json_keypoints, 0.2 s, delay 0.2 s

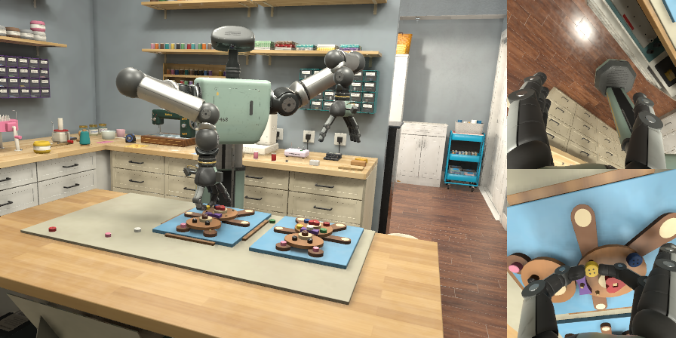R 512 -201 914, 1 1 -100, -69 72 0, 15, tips 0 -17 128, 23 98 133, 0 16 130, -23 103 129. L 373 351 1133, 0 0 -100, 0 -100 0, 126, tips 0 76 145, 23 -74 147, 0 -74 147, -23 -74 147. Base. Camera 1846 -494 1324, -93 31 -19, 31 95 4
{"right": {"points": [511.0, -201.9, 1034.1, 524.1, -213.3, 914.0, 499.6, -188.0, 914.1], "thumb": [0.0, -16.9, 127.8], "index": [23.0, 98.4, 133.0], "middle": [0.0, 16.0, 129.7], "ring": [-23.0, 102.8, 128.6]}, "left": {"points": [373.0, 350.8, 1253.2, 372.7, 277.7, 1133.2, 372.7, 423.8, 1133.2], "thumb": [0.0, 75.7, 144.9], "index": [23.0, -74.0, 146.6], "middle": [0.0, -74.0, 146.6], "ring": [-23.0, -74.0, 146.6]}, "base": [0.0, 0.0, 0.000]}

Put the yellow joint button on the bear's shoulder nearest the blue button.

{"right": {"points": [512.2, -203.1, 1030.2, 519.8, -209.3, 910.2, 506.1, -194.5, 910.3], "thumb": [0.0, -8.6, 123.6], "index": [23.0, 98.4, 133.2], "middle": [0.0, 2.6, 122.9], "ring": [-23.0, 102.8, 128.7]}, "left": {"points": [373.0, 350.9, 1253.1, 372.7, 277.8, 1133.1, 372.7, 423.9, 1133.2]}, "base": [0.1, 0.0, 0.000]}
